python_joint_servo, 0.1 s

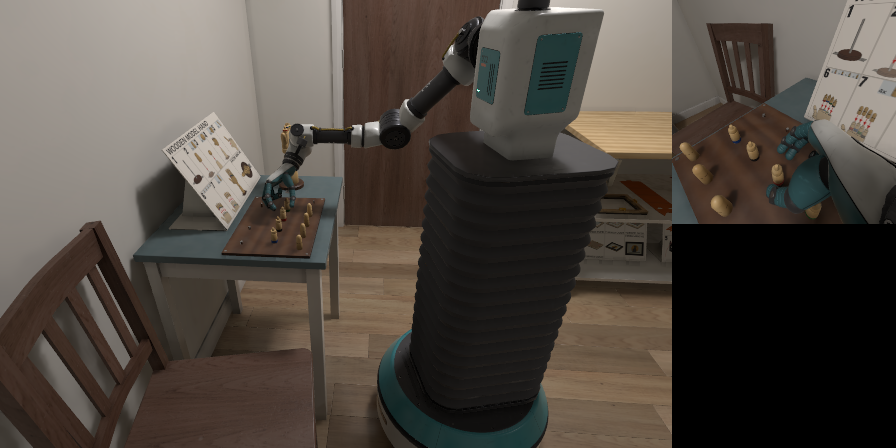R joints 30 24 60 68 -69 -18, 555 -284 781, -11 61 -79, 98 19 0, 43, tips 15 18 125, 24 76 125, 6 75 125, -10 41 66, -21 39 60. Torso joints 357. Base. Camera 537 874 1366, -11 -86 -50, -99 14 -2
arm.servo_j([0.527, 0.420, 1.053, 1.187, -1.202, -0.319])
arm.gripper.move(0.043)
arm.move_thumb(0.015, 0.018, 0.125)
arm.move_index(0.024, 0.076, 0.125)
arm.move_middle(0.006, 0.075, 0.125)
arm.move_ring(-0.010, 0.041, 0.066)
arm.move_little(-0.021, 0.039, 0.060)
torso.move(0.357)
base.move(0.000, 0.000, 0.000)

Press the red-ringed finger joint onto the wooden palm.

arm.servo_j([0.573, 0.388, 0.904, 1.192, -1.160, -0.424])
arm.gripper.move(0.035)
arm.move_thumb(0.015, 0.023, 0.125)
arm.move_index(0.024, 0.072, 0.125)
arm.move_middle(0.006, 0.070, 0.125)
